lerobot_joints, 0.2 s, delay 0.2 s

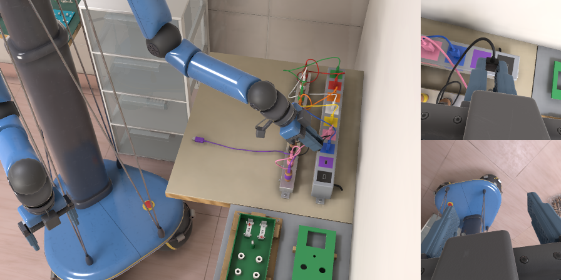R joints 7 4 112 0 -115 -7, 441 -261 221, 0 0 -100, 0 -100 0, 94. L joints 16 12 79 -21 -52 33, 609 438 160, 52 45 -72, 67 -74 2, 15. Torso joints 818. Base. Camera 1222 -356 1387, -51 37 -78, 62 79 -3
{"right_j1.pos": 7.2, "right_j2.pos": 3.7, "right_j3.pos": 111.7, "right_j4.pos": 0.0, "right_j5.pos": -115.1, "right_j6.pos": -7.2, "right_grip.pos": 100, "left_j1.pos": 16.5, "left_j2.pos": 12.0, "left_j3.pos": 78.7, "left_j4.pos": -21.3, "left_j5.pos": -51.8, "left_j6.pos": 33.2, "left_grip.pos": 16, "t1.pos": 817.6, "forward.pos": 0.0, "left.pos": 0.0, "turn_left.pos": 0.0}

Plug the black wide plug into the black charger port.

{"right_j1.pos": 7.2, "right_j2.pos": 3.6, "right_j3.pos": 111.8, "right_j4.pos": 0.0, "right_j5.pos": -115.2, "right_j6.pos": -7.2, "right_grip.pos": 100, "left_j1.pos": 12.2, "left_j2.pos": 17.9, "left_j3.pos": 55.1, "left_j4.pos": -48.1, "left_j5.pos": -30.5, "left_j6.pos": 60.5, "left_grip.pos": 0, "t1.pos": 817.6, "forward.pos": 0.0, "left.pos": -0.1, "turn_left.pos": 0.0}
